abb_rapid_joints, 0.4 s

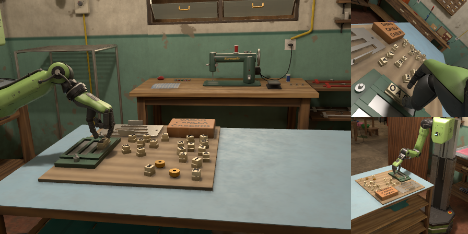R joints -1 14 115 -78 16, 473 -255 72, 1 -8 -100, 97 -22 3, 13, tips 15 27 125, 15 66 126, 6 43 74, -10 40 66. Torso joints 783. Base. Camera 576 -1283 407, 12 95 -27, 99 -13 -3
MoveAbsJ [-0.7,14.3,115.2,-77.9,16.3], vmax, fine, tool0;
g_MoveTo 12.6;
Set_thumb [14.6,27.1,124.6];
Set_index [15.1,66.1,125.7];
Set_middle [6.1,43.5,74.1];
Set_ring [-9.9,40.3,65.9];
Set_torso [783.4];
Set_base [0.0,0.0,0.0];

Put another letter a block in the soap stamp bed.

MoveAbsJ [5.8,5.7,109.1,-74.0,-17.7], vmax, fine, tool0;
Set_thumb [14.7,26.5,124.6];
Set_index [14.4,65.4,125.6];
Set_middle [5.8,43.6,73.6];
Set_ring [-9.9,40.2,65.3];
